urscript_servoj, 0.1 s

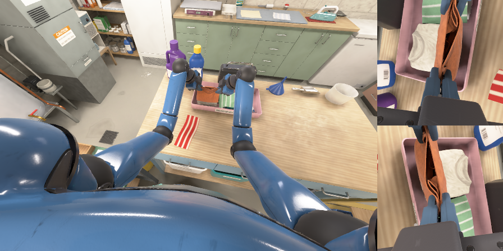R joints -10 38 91 17 -98 -78, 689 -38 182, 42 38 -82, 89 0 46, 8. L joints -6 37 92 20 -100 -81, 689 73 181, 43 -38 -82, -89 0 -46, 7. Torso joints 692. Base. Camera 98 14 703, 52 11 -85, 21 -98 0
servoj([-0.1795, 0.6691, 1.5862, 0.3048, -1.7175, -1.3566]) # right
rq_move(232) # right
servoj([-0.1107, 0.6515, 1.6141, 0.3447, -1.7390, -1.4063]) # left
rq_move(236) # left
set_torso([0.692])
set_base([0.000, 0.000, 0.0000])

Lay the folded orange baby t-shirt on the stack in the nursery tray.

servoj([-0.1721, 0.7010, 1.5234, 0.3132, -1.7005, -1.3644]) # right
rq_move(236) # right
servoj([-0.1094, 0.6900, 1.5453, 0.3417, -1.7303, -1.4133]) # left
rq_move(237) # left
set_base([0.000, 0.000, 0.0002])
